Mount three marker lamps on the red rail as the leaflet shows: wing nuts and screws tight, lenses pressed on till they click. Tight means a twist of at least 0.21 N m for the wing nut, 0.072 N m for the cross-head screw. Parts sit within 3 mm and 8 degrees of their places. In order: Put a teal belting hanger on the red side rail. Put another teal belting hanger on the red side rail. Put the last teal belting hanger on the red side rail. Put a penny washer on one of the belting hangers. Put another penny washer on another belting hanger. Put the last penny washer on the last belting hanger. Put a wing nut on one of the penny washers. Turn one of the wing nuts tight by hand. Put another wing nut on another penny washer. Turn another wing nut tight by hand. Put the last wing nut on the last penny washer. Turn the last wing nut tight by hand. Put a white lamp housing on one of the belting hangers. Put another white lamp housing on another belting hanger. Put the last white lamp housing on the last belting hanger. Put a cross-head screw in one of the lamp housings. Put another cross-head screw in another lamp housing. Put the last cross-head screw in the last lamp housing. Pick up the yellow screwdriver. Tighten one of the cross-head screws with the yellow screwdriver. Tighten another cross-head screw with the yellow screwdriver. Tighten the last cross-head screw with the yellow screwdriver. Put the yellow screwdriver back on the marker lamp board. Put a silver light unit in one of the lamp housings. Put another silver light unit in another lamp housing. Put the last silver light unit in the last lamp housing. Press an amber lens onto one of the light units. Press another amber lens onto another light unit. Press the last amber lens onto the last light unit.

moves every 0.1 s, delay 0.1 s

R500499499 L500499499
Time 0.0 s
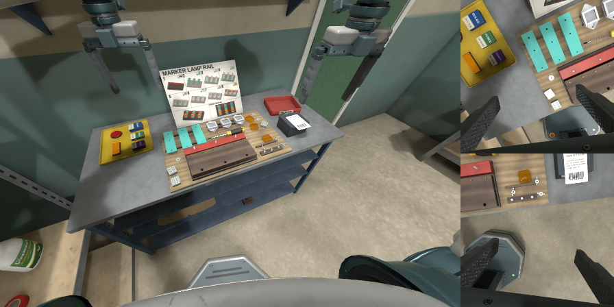C548 R571563359500600500599500511128e627488296 L423563376500600500599500511128e377507305

hold
R501498499
R503497498501501500500
R506496498501502501500
R509496497501503501500
R512495497501504501500
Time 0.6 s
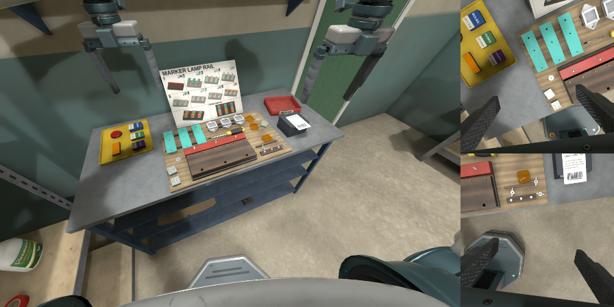C548 R572562359499600500600501509128e629489294 L423563376500600500599500511128e377507305

R515494497502505501500e508501490
R517493496502505501500e510501487
R519493495502506502500e511502485
R521493494502506502500e513504483
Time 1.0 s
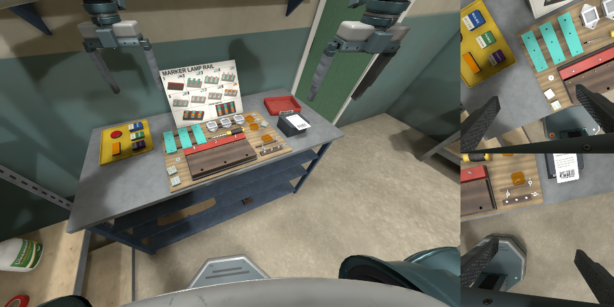C548 R577560359498600502600502504128e632489290 L423563376500600500599500511128e377507305

R523493493503507503500e515506482
R525493492503508502500e516507480
R526494490502508503500e517508479
R527495489502508503500e517510479
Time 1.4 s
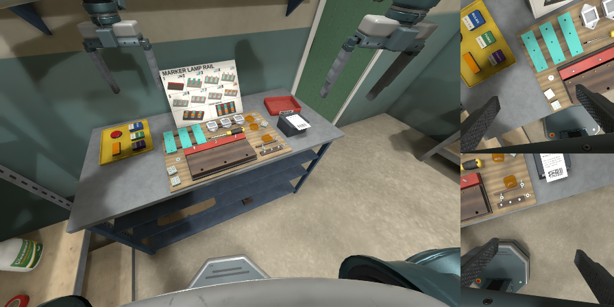C548 R587558356495600506600506494128e639492280 L423562376500600500599500511128e377507305

R527497487501508503500e517511478
R527498486501508503500e517513478
R527500485501509504500e517515478
R526502484500509504500e517517477
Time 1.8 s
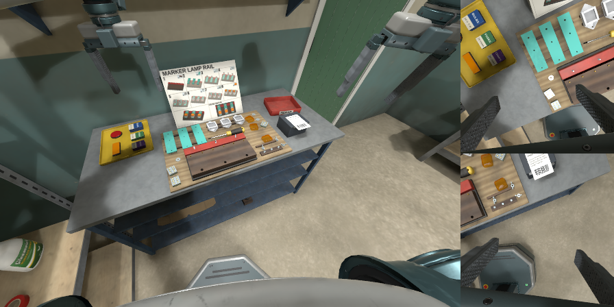C548 R595557353491599508598510485128e645496273 L423563376500600500599500511128e377507305

R525504482500508504500e517519478
R523506481499507504500e516521479
R521509481499507505500e516523481
R518511482499507506500e515526482
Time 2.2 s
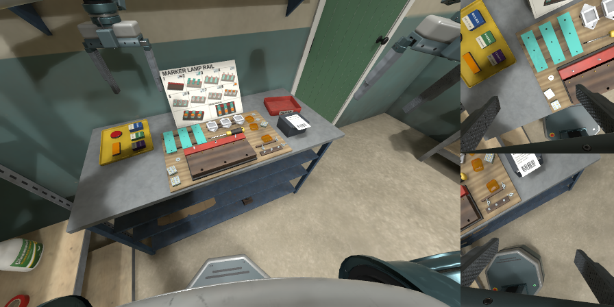C548 R606559346485598510595517474128e653507262 L423563376500600500599500511128e376507306

R515513483499506506500e514527484
R512515484498505506500e513529487
R508516485498504506500e512530491
R504517486498503507500e511533494
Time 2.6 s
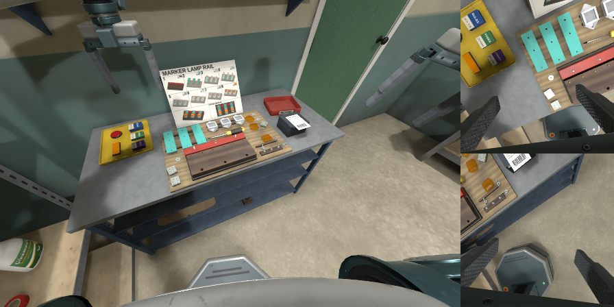C548 R611564340478597510591524467128e659519256 L423562376500600500599500511128e376507306

R500518487497502507500
R495519489497502507500
R492519491497501506500e506534505
R488518493498499506500e505535507
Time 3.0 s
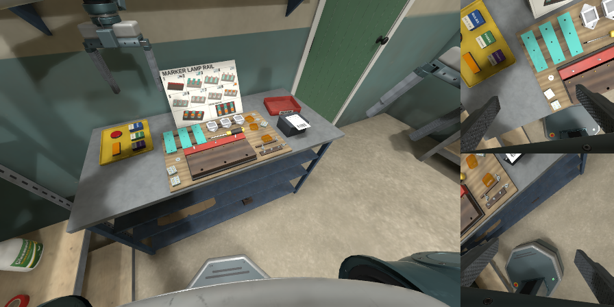C548 R612571337470595509588531464128e662529255 L423563376500600500599500511128e376508306

R485518495498498506500e503534512
R482517496498497506500e503536515
R479516497497496505500
R477513499498495504500
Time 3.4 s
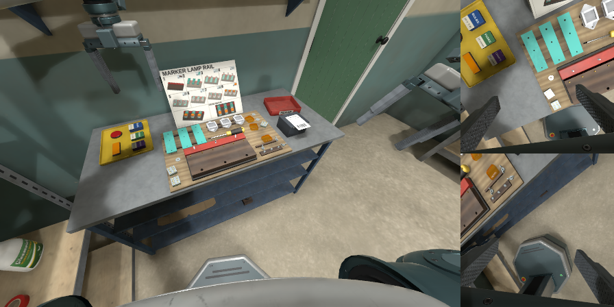C548 R606578336461592505585538464128e664544259 L423563376500600500599500511128e376508306

R475512500498494503500e497534528
R473510501498494502500e495530530
R472508501498493501500e493526533
R472505502499493500500e491520533
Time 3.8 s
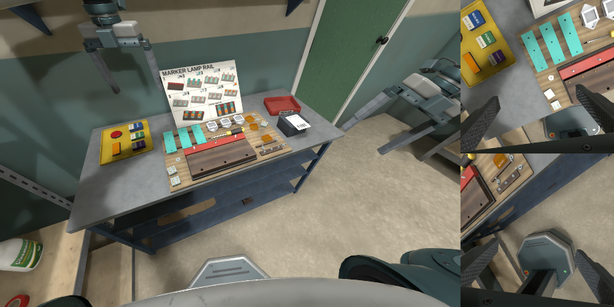C548 R597583336458591499587540469128e662554268 L423563376500600500599500511128e376508306

R473503502500492499500e489517534
R473502503500492498500e488512535
R473501503500492497500e487508535
R474499503500492496500e487504534
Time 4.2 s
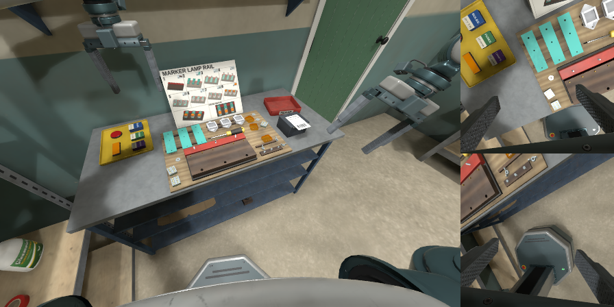C548 R588585337459591495589538477128e659558277 L423563376500600500599500511128e376507305

R474497502501493496500e485501534
R475496502501493495500e486498532
R477495501502493495500e484496532
R479493502502493494500e485493530
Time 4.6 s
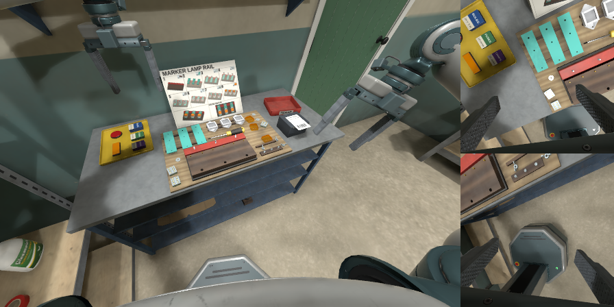C548 R578584339466594491594532487128e653558291 L423563376500600500599500511128e377507305

R480492502502493494500e484489529
R482492502502493493500e484487528
R483492501503494493500e484486526
R485492501503494493500e485487524
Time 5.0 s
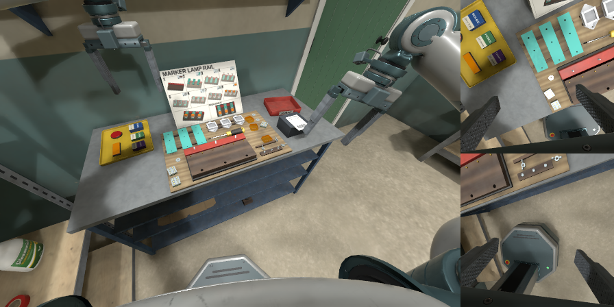C548 R571583340475596491597525496128e648554301 L423563376500600500599500511128e376508305

R487491501503495493500e485486521 Le503502502
R488491501503495493500e485484520
R489491500503496493500e487483517
R491491500503496493500e487485516 L499499498
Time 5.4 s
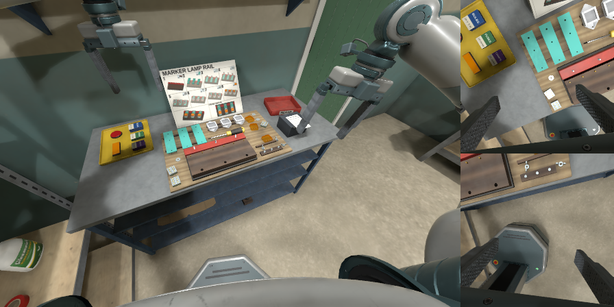C548 R567579341485599493599516503128e643548308 L423562376500600500599500511128e377507305

R492491500503497494500e488486514
R493492500503497495500e489488512
R494493500503498495500e490487510
R495494500502498495500e491488509
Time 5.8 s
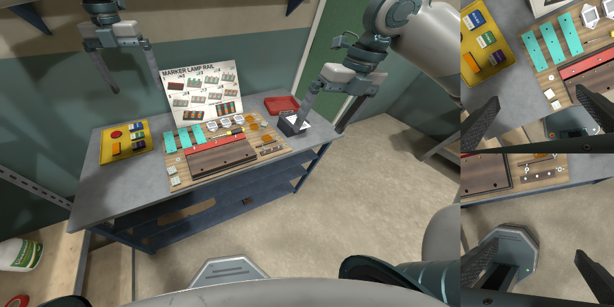C548 R564576341492600497599508508128e640543312 L423563376500600500599500511128e376507305

R496494500502498496500e491489508
R497494500502498496500e493492507
R498495499e494493505
R498496499501499498500e495493504
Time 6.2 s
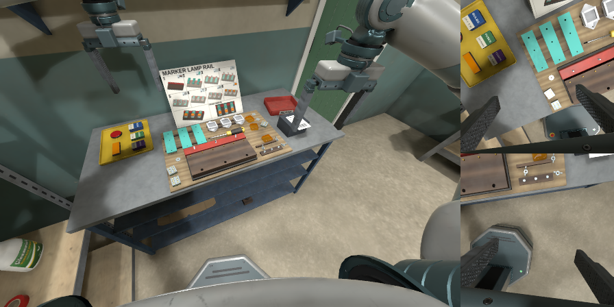C548 R563574341498600499599502510128e637539314 L423562376500600500599500511128e377507305

R498497499e495496504
R499498499501500499500
hold
hold
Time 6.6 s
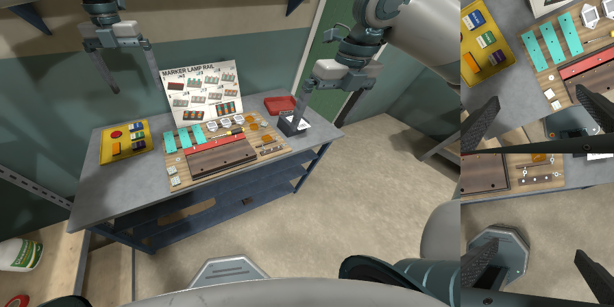C548 R562574341500600500599500511128e636538315 L423563376500600500599500511128e377507305

hold
hold
hold
R499498498
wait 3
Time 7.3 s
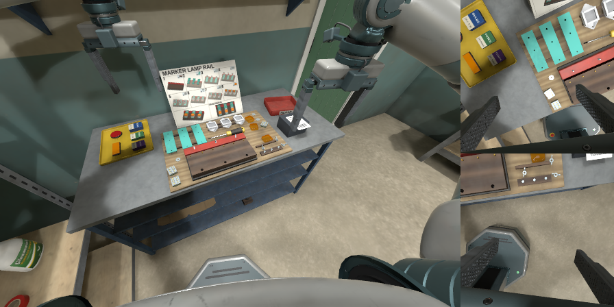C548 R562573341500600500599500511128e636537315 L423563376500600500599500511128e377507305

B501498501
B506491507
B513481517
B520470527
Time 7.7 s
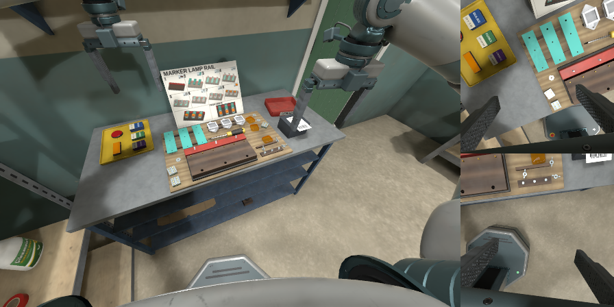C548 R563573342500600501599500511128e637538314 L423562376500600500599500511128e377507306

B527461534
B532455539
B534452542
B535451543
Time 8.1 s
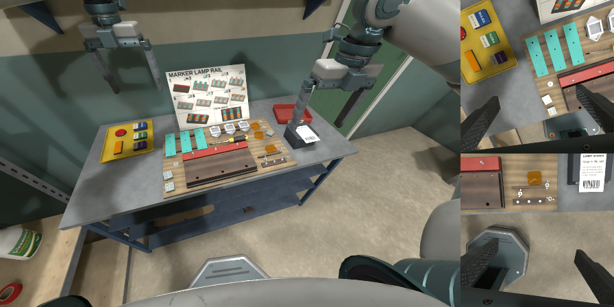C548 R562574342500600500599500511128e636538315 L423563376500600500599500511128e376507305

B533453542
B530458538
B525464532
B518473524
